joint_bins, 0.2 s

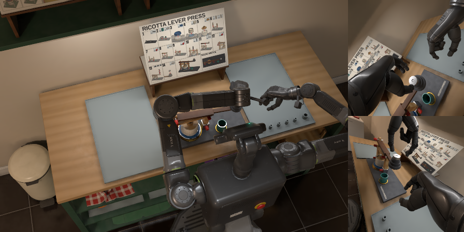R joints 66 102 -67 120 136 -44 -37, 352 -327 181, 1 37 -93, 76 60 25, 15, tips 15 26 124, 15 69 125, 7 43 74, -10 41 66, -22 39 60. L joints 114 -5 -88 97 68 -77 72, 390 -196 260, 12 2 -99, -82 56 -9, 43, tips 16 -18 125, 23 -76 126, 6 -77 125, -10 -40 65, -22 -39 59. Torso joints 260. Base. Camera -410 425 1708, 48 -19 -86, -35 -94 1

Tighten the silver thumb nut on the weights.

128 128 128 128 128 128 128 40 128 128 128 128 128 128 128 128 128 128 128 128 128 128 128 127 127 126 134 123 127 135 116 128 128 128 128 128 128 128 128 128 128 128 128 128 128 128 128 128 128 128
